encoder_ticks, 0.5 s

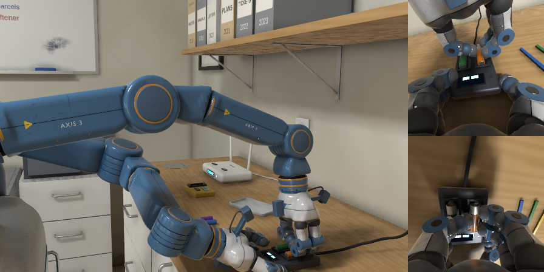R joints -13 77 -29 38 1 66 92, 669 -149 43, 6 -12 -99, 4 -99 12, 5, tips 0 -15 108, 15 13 110, -15 13 110. L joints 7 104 58 86 8 -85 3, 599 -138 25, 92 4 -39, -1 -99 -14, 67, tips 0 46 116, 15 -36 116, -15 -50 117. Torso joints 195. Camera 219 -815 387, 34 93 -15, 94 -34 1
1904,2927,1715,2480,2065,2797,3096,5,0,-15,108,15,13,110,-15,13,110,2125,3230,2706,3023,2135,1076,2077,67,0,46,116,15,-36,116,-15,-50,117,195

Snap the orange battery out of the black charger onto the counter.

1928,2971,1717,2387,2068,2871,3103,9,0,-16,108,15,16,110,-15,16,110,2126,3230,2706,3022,2135,1078,2077,52,0,36,115,15,-36,116,-14,-34,116,195
